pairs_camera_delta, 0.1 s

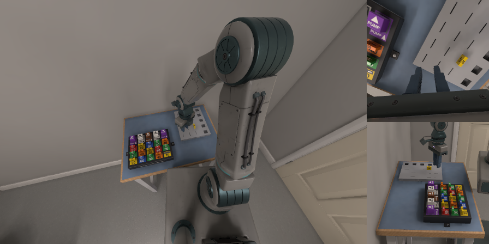R 9 36 732, -1 59 81, 68 -59 44, 23. Camera 710, 0 -59 -81

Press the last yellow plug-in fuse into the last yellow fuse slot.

position x=+40 y=-26 z=+27 rotation rx=+0.0 ry=+10.1 rz=+13.1
